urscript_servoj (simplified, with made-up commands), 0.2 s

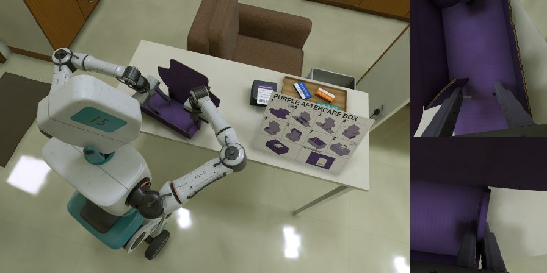R joints 107 28 -104 94 -76 83 -121, 476 -114 27, 0 0 -100, 6 -100 0, 9. L joints 94 44 -87 118 -96 74 -13, 457 92 39, 27 -27 -92, -96 -6 -27, 60. Torso joints 274. Base. Camera -35 -457 1165, 38 22 -90, 59 -81 5
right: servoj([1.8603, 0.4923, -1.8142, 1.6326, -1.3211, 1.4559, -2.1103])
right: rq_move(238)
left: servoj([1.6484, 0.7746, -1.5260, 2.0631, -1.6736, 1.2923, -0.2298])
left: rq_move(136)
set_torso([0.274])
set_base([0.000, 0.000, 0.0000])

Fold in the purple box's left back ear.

right: servoj([1.8595, 0.4940, -1.8132, 1.6354, -1.3202, 1.4531, -2.1096])
right: rq_move(254)
left: servoj([1.6589, 0.6639, -1.5475, 1.9984, -1.7507, 1.3119, -0.1811])
